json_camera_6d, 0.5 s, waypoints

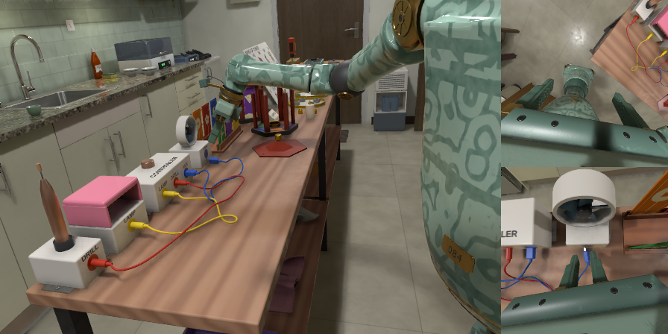R -108 -87 1098, -40 84 38, 8 -38 92, 21. L -24 -167 334, 9 92 38, -15 -36 92, 110. Base. Camera 406, -9 -92 -37
{"right": {"position": [-0.108, -0.087, 1.098], "rotation": [-0.914, -0.395, -0.087, 0.077, -0.381, 0.921], "gripper": 0.021}, "left": {"position": [-0.024, -0.167, 0.334], "rotation": [-0.985, 0.142, -0.100, -0.146, -0.360, 0.921], "gripper": 0.110}, "base": [0.000, 0.000, 0.000]}

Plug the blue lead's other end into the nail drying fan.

{"right": {"position": [-0.108, -0.024, 1.121], "rotation": [-0.916, -0.399, -0.039, 0.129, -0.385, 0.914], "gripper": 0.021}, "left": {"position": [-0.024, -0.167, 0.334], "rotation": [-0.985, 0.141, -0.100, -0.146, -0.360, 0.921], "gripper": 0.110}, "base": [0.000, 0.000, 0.000]}
